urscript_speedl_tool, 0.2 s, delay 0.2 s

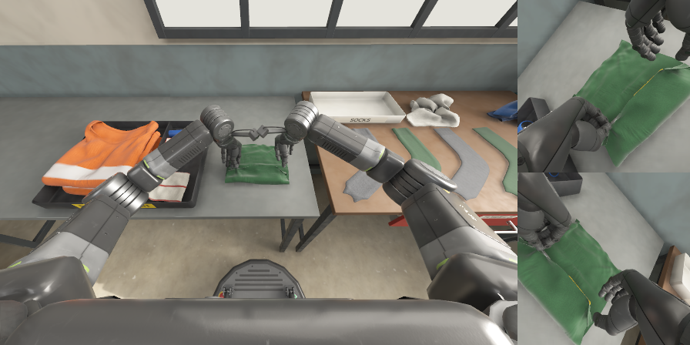R 87 507 411, 6 96 -29, -20 29 93, 28, tips 15 25 124, 21 69 126, 4 69 125, -12 69 122, -28 71 109. L -94 525 398, -8 92 -38, -19 -38 -90, 0, tips 16 -53 119, 22 -56 126, 4 -49 123, -13 -48 122, -28 -50 109. Base. Head 0 52. Camera 561, 0 82 57, 100 0 0

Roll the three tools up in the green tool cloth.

speedl(in_tool([-0.004, 0.003, 0.000, -0.02, -0.01, 0.00]), a=5) # right
rq_move(179) # right
set_thumb([0.000, 0.000, 0.000]) # right
set_index([0.000, 0.000, 0.000]) # right
set_middle([0.000, 0.000, 0.000]) # right
set_ring([0.000, 0.000, 0.000]) # right
set_little([0.000, 0.000, 0.000]) # right
speedl(in_tool([0.000, 0.000, 0.000, 0.00, 0.00, 0.00]), a=5) # left
rq_move(255) # left
set_thumb([0.000, 0.000, 0.000]) # left
set_index([0.000, 0.000, 0.000]) # left
set_middle([0.000, 0.000, 0.000]) # left
set_ring([0.000, 0.000, 0.000]) # left
set_little([0.000, 0.000, 0.000]) # left
set_base([0.000, 0.000, 0.00])
set_head([0.00, 0.00])
